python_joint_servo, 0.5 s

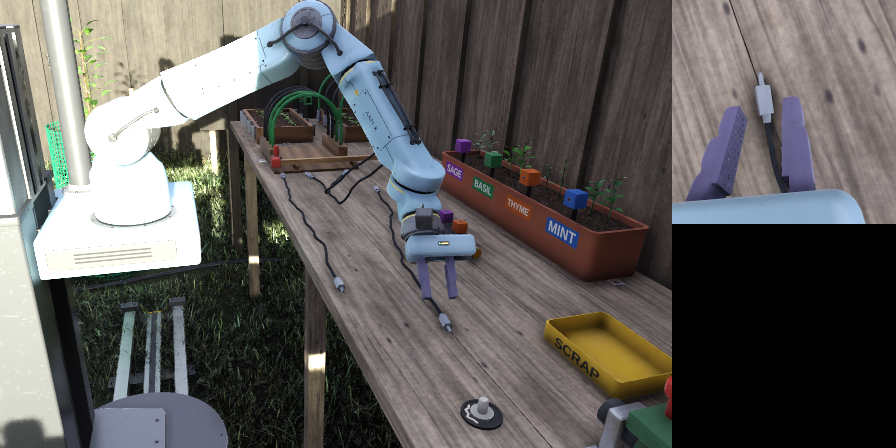R joints 14 59 -32 91 -48 29 -79, 511 -447 51, -13 -70 -71, -98 19 -1, 29. Torso joints 530. Base. Camera 159 -1092 448, 27 89 -37, 96 -28 3
arm.servo_j([0.239, 1.026, -0.555, 1.583, -0.832, 0.501, -1.371])
arm.gripper.move(0.029)
torso.move(0.530)
base.move(0.000, 0.000, 0.000)

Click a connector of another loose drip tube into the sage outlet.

arm.servo_j([0.265, 1.071, -0.538, 1.522, -0.824, 0.519, -1.379])
arm.gripper.move(0.023)
